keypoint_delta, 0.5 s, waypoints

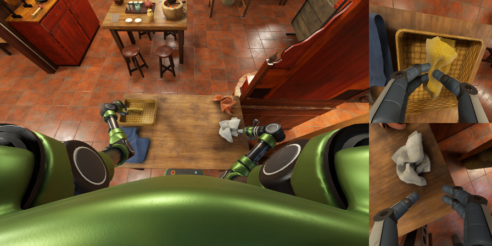R 416 805 270, 13 98 16, 93 -6 -37, 46, tips 0 -32 145, 12 31 146, -12 31 147. L -485 889 501, 0 98 19, 3 -19 98, 2, tips 0 12 142, 12 -7 145, -12 -6 145. Base. Head 0 66. Camera 1813, 0 91 41, 100 0 0

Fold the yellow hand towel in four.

R509489500507498503495501498t500500500i500500500m500500500 L539397523500499500498498509t500474485i500522488m500523487 B500500500 E501500
